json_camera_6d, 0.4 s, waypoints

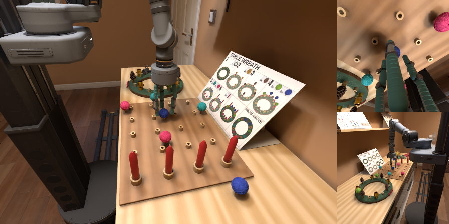R -20 -9 698, -3 83 56, 23 55 -80, 60. Base. Camera 457, 3 -83 -56
{"arm": {"position": [-0.020, -0.009, 0.698], "rotation": [0.972, -0.108, 0.207, 0.232, 0.555, -0.799], "gripper": 0.060}, "base": [0.000, 0.000, 0.000]}

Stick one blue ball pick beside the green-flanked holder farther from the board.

{"arm": {"position": [-0.020, 0.004, 0.707], "rotation": [0.972, -0.110, 0.206, 0.232, 0.553, -0.800], "gripper": 0.060}, "base": [0.000, -0.001, 0.000]}
